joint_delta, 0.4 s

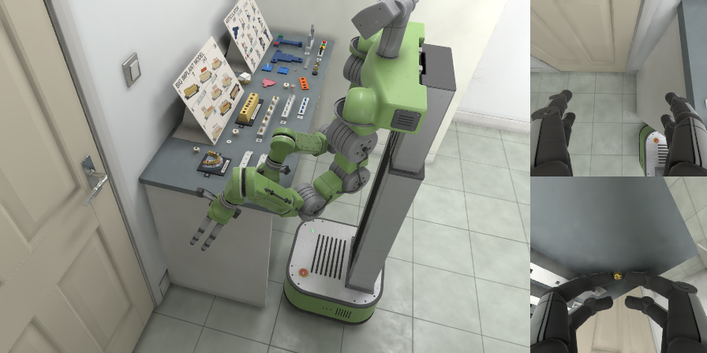R joints -58 -8 56 76 130 128 54, 355 211 6, 25 27 -93, -73 68 0, 15, tips 18 -16 130, 18 16 130, -18 16 131, -18 -16 131. L joints 47 -11 73 78 128 165 163, 443 460 127, 46 0 -89, 0 -100 0, 126, tips 18 74 147, 18 -74 147, -18 -74 147, -18 74 147. Torso joints 568. Base. Camera 116 1126 1085, 16 -68 -71, -96 -26 3

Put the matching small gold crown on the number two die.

R501499497502503496502492t500505501i500496501m500495500r500505500 B500500500
